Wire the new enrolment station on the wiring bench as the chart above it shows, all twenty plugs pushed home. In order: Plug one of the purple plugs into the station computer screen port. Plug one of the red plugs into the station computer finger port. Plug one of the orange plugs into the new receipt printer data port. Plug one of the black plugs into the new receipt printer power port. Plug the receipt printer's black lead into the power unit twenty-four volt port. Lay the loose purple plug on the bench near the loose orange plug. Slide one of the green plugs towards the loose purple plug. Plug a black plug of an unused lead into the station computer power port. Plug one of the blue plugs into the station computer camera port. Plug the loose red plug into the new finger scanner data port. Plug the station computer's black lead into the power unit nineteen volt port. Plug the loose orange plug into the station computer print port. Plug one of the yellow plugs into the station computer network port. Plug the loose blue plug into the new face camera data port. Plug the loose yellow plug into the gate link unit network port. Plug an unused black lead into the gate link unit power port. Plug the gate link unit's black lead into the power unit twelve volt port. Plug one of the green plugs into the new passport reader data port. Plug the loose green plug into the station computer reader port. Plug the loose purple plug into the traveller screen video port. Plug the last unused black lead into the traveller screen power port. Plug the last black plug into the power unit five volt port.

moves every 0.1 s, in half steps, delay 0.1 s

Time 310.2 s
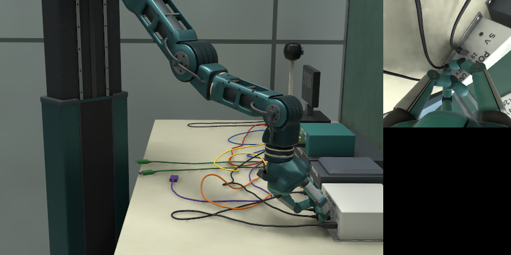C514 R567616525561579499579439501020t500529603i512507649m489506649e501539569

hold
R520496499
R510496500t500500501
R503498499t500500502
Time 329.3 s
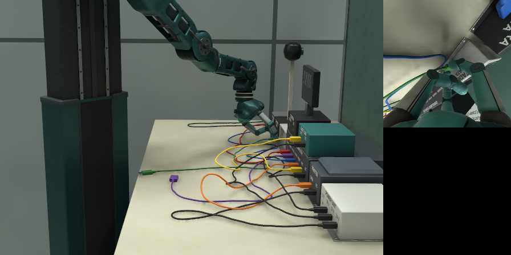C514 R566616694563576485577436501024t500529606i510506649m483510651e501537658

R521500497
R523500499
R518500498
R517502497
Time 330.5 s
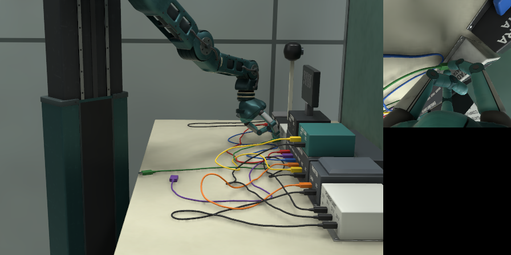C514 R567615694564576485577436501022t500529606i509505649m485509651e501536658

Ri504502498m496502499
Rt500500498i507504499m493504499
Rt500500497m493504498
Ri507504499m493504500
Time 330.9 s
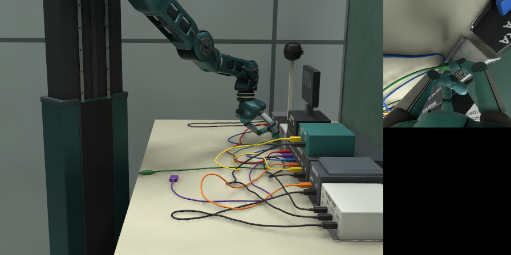C514 R567616693563576484577436501026t500529605i513507647m482510649e501537658

Ri507504503m499501502
Rt500500501i504502504m502499503
Ri500500503
Rt500500502i499500503
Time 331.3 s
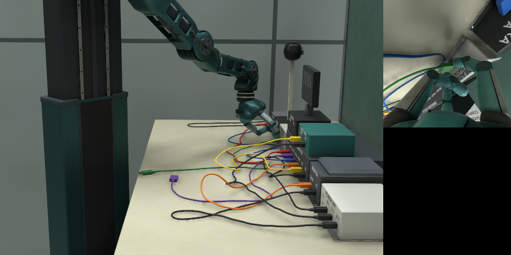C514 R567616693563576485577436501034t500529604i520511650m479512651e501537658

R500500500t500500502m501499501
hold
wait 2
R497504498508494498500
R492506494516488498500
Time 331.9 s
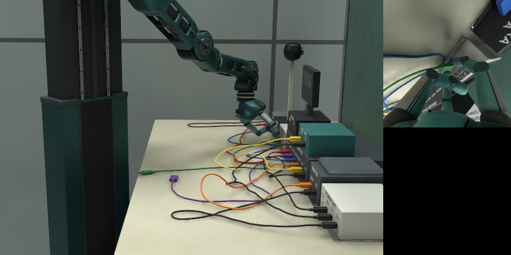C514 R567616693563576485577436501032t500529606i519511652m481511653e501537658

R487508491517486500500
R490502493516488501500m502499499
R495502497510492500500
hold
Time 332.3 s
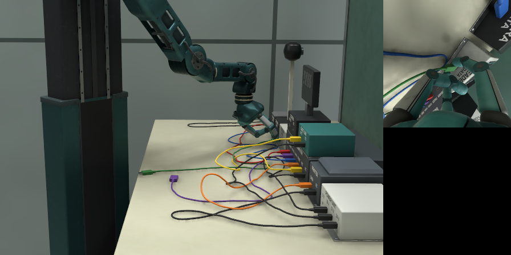C514 R565617693564577498577436500033t500529606i519511652m480511653e495547649

hold
Rm501500500
hold
Ri493496501
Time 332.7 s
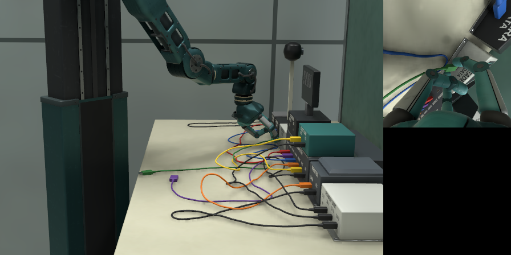C514 R565617693565576500576435500032t500529606i519511652m481511652e495548648

Ri485491492m502499500
Ri485491492m512493496
Ri485491491m515491492
Ri486492490
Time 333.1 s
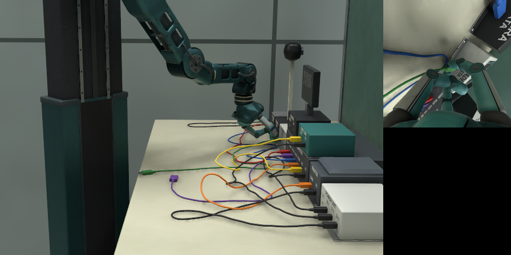C514 R565617693565576500576435500025t500529606i510506649m481511653e495548648

hold
hold
R497500501
hold
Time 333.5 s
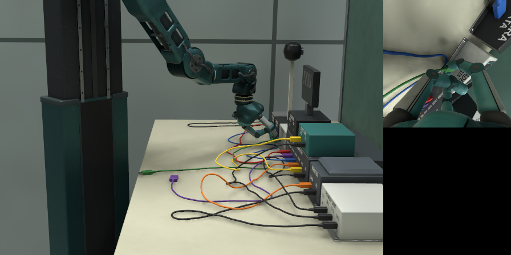C514 R565617693565576500576435500024t500529606i510506649m482511652e495548648

hold
R507500500
R520498499
R524498500
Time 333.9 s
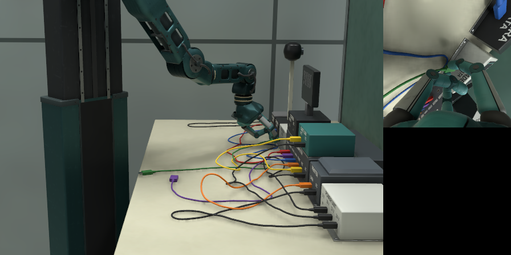C514 R565617693564577500577436500024t500529606i509505648m481511652e495548648

R526498501
R525496502
R519498501
Rt500500499
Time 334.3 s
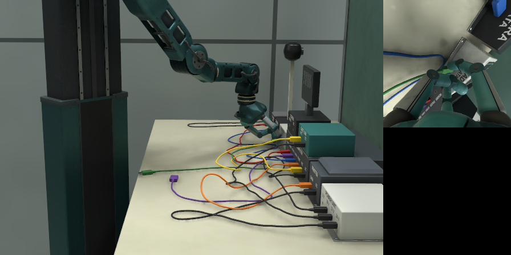C514 R568617693564577500577436500024t500529606i508505647m481511652e497545649

R513498499
Rt500500501
R513498499t500500501
R504498498
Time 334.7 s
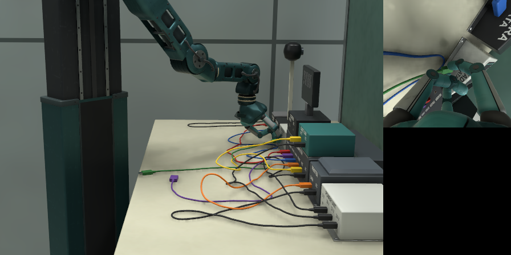C514 R568617693564577500577436500025t500529606i508505647m480511652e498545649

R496498499
R494498498
hold
hold
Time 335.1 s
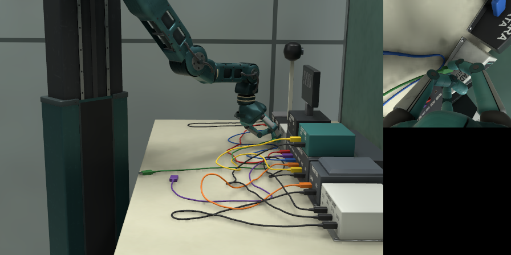C514 R567617693565576501576435500025t500529607i509505648m481511652e496547648

R501500498
R504500498
R508500498
R513500499
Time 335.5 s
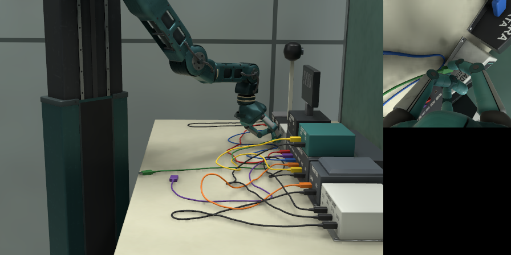C514 R567617693564576501576436500025t500529606i509505648m481511652e497546649

R517498500
R520498499
R520498499
hold
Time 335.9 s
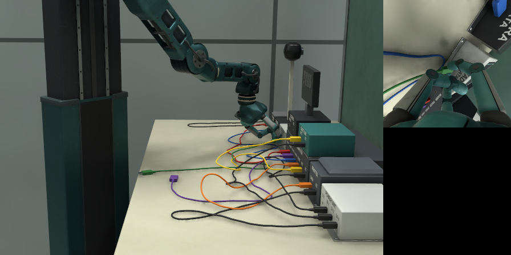C514 R568617693564577500577436501024t500529607i508505647m480511652e498545650

hold
R516498498
R506498499
R496498499
R494498498
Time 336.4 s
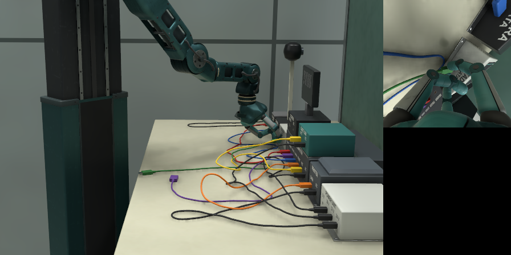C514 R568617693564577500577436500025t500529606i508505647m480511652e498545649

hold
hold
R497498501501512503500
R498498503502522504500
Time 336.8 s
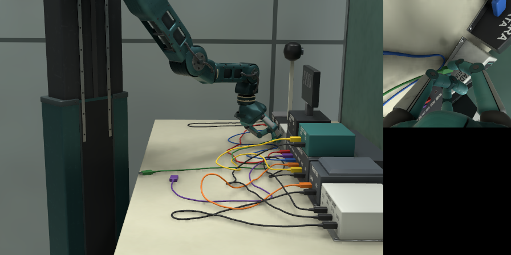C514 R567617693565576501576435500025t500529607i509505648m480511652e496547648

R500496507504528505500
R503494509504530505500
R503494509505532506500
R504494508504530505500
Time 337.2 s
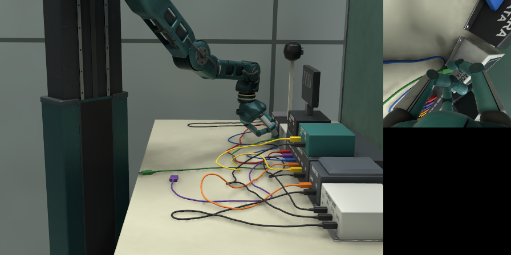C514 R567617694561579491577438485025t500529607i508505648m480511652e499542653

R504496505502518504500
R505498503
R506500499
R506500499
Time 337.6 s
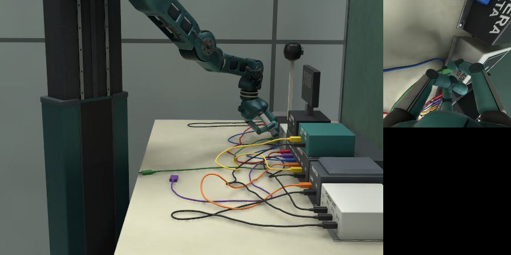C514 R567616695557580484576441474024t500529607i508505648m480511652e503536656

R508498498
hold
hold
hold
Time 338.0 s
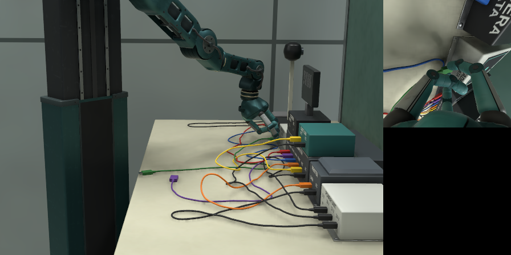C514 R568616695557581484576441474024t500529607i508504647m480511652e504535657

R504500498
R499500497
R498500496
hold
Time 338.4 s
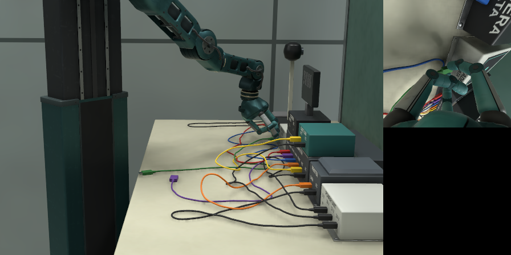C514 R568616695557581484576441474024t500529607i508505647m480511652e503536656

R501500496
hold
R503500495
R505500496
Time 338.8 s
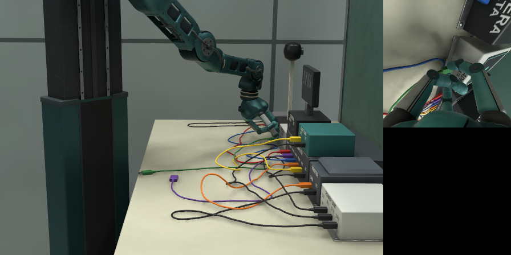C514 R567616695557581484576441474025t500529607i508505647m480511652e503537656

R507500497
R509498497
hold
hold
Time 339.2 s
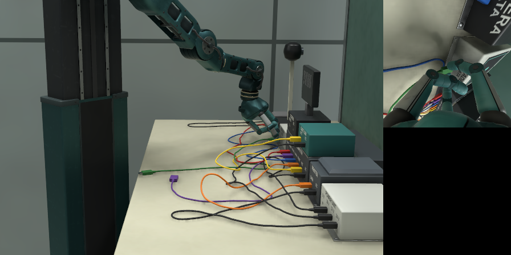C514 R568616695557581484576441474024t500529606i508504647m480512652e504536657

hold
hold
hold
R509500497499500497500
R513500499501500496500
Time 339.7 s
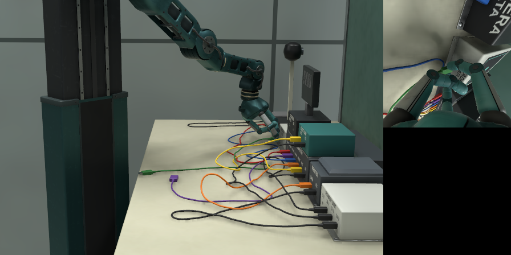C514 R568616695557581484576441474024t500529606i508504647m480512652e504536657

R516498498502500494500
R518498498502500494500
R520498499499500494500
R523498499499500494500
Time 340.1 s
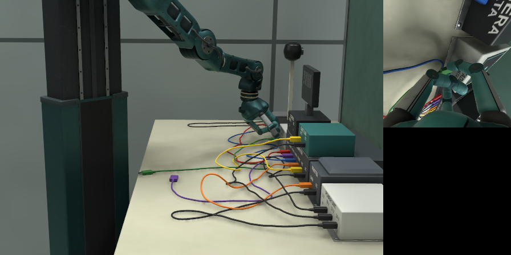C514 R568616695559579485575439474024t500529607i507504646m479512653e504536657

R522498496
R519500494501500498500
R516500494
R515500496
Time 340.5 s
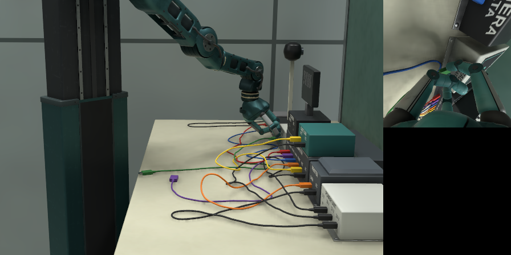C514 R570616695560578484574438474024t500529607i506503645m479512653e505534658

R508500496
R501500496500500500500
R499500494
R501500496
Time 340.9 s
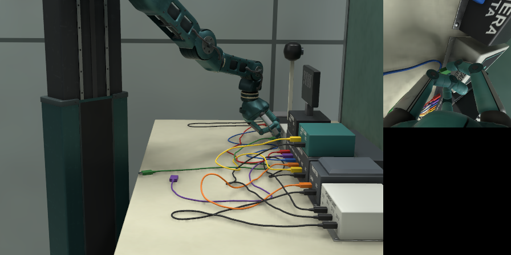C514 R569616695560578484574438474024t500529607i506504646m479512653e504536657

hold
hold
Rt500500498i507504502m499501500
Ri509505501m498501499
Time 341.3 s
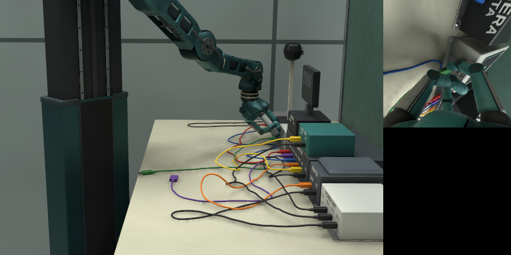C514 R569616695560578484574438474024t500529606i506504646m479512653e503536656

Rt500500499i508505500m497502499
Ri509505501
Rt500500502i511506503m499500500
Ri514508506m501499500
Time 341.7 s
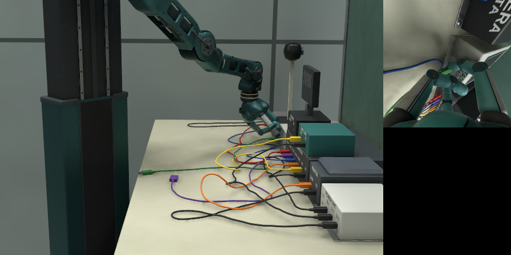C514 R569616694560578484574438474029t500530605i510506644m476514652e503537656

Ri516509506
Ri516509506
Ri516509506
Rm501500501
